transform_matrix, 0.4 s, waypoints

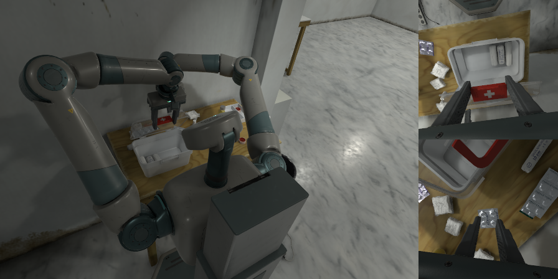R 618 -122 135, -12 -6 -99, 85 51 -13, 31. L 425 2 254, 25 -1 -97, 2 100 -1, 70. Base. Camera -324 303 903, 61 -43 -67, -51 -86 9
right matrix: -0.511 0.851 -0.120 0.618 0.859 0.508 -0.062 -0.122 0.008 -0.134 -0.991 0.135; gripper: 0.031
left matrix: -0.969 0.015 0.247 0.425 0.013 1.000 -0.010 0.002 -0.247 -0.006 -0.969 0.254; gripper: 0.070
base: 0.000 0.000 0.000

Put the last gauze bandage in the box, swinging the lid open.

right matrix: -0.277 0.949 -0.151 0.619 0.961 0.274 -0.041 -0.002 0.002 -0.157 -0.988 0.109
left matrix: -0.954 0.016 0.301 0.374 0.015 1.000 -0.006 0.004 -0.301 -0.001 -0.954 0.187; gripper: 0.069
